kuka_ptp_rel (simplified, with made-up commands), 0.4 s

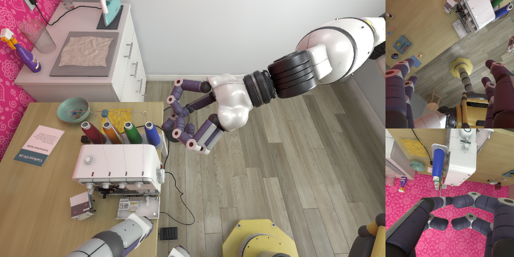R joints 107 35 -90 111 71 -44 -55, 777 50 1177, 57 65 -51, -79 61 -10, 0, tips 0 0 235, 29 18 173, -29 18 173, -29 -18 173. L joints -27 141 62 86 -45 109 -41, 565 368 1378, 0 0 -100, 11 -99 0, 202, tips 29 117 235, 29 -117 235, -29 -117 235, -29 117 235. Torso joints 559. Camera 565 224 1643, 29 -40 -87, -76 -65 5

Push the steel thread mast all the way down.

R: PTP_REL {A1 5.24, A2 -9.92, A3 1.17, A4 -15.45, A5 11.69, A6 -8.25, A7 -4.67}
L: PTP_REL {A1 0.01, A2 -0.05, A3 -0.01, A4 0.08, A5 -0.01, A6 -0.04, A7 0.02}
